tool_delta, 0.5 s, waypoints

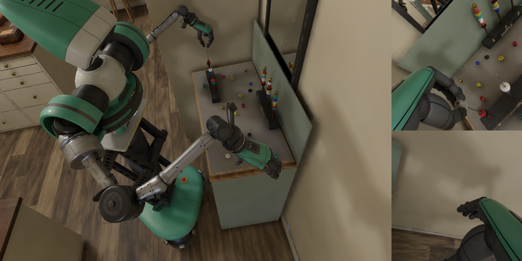R 92 707 391, 0 100 0, 97 0 -23, 96, tips 15 -12 123, 21 106 124, 4 106 125, -13 107 122, -28 104 102. L -56 805 1228, 0 100 -1, -99 0 15, 7, tips 15 -33 124, 24 -56 125, 6 -53 125, -10 -42 56, -22 -41 51. Base. Camera 1865, -11 78 61, 99 14 0

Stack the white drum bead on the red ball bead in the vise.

L499499522506498500493t501485495i499508497m500506497r500500500l501500501 B500500500
